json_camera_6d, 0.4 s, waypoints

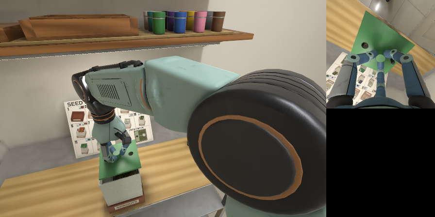R -157 151 502, 4 83 55, -94 21 -25, 17, tips 0 -17 146, 14 8 146, -14 9 146. Base. Head -16 34. Camera 662, 0 -83 -56
{"arm": {"position": [-0.157, 0.151, 0.502], "rotation": [0.328, 0.511, -0.794, -0.944, 0.215, -0.251], "gripper": 0.017, "thumb": [0.000, -0.017, 0.146], "index": [0.014, 0.008, 0.146], "middle": [-0.014, 0.009, 0.146]}, "base": [0.000, 0.000, 0.000], "head": [-0.279, 0.595]}

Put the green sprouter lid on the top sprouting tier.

{"arm": {"position": [-0.159, 0.163, 0.508], "rotation": [0.325, 0.502, -0.801, -0.944, 0.222, -0.244], "gripper": 0.002, "thumb": [0.000, 0.003, 0.135], "index": [-0.011, -0.007, 0.129], "middle": [0.011, -0.007, 0.128]}, "base": [0.000, 0.000, 0.000], "head": [-0.279, 0.595]}
